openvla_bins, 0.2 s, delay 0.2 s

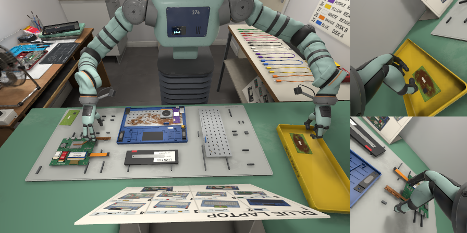R -313 59 663, 1 70 71, -11 71 -70, 67, tips 13 0 105, 17 79 107, 3 79 105. L 508 63 629, 1 70 71, 9 -71 70, 12, tips 14 -22 90, 15 -57 92, 6 -36 62. Base. Camera 581, -1 -68 -73

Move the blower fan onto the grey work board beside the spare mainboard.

167 114 141 129 124 123 209 128 125 128 129 127 127 128 128 128 128 128 128 128 128 128 40 128 128 128 128 128 128 128 128 128 128 128 128
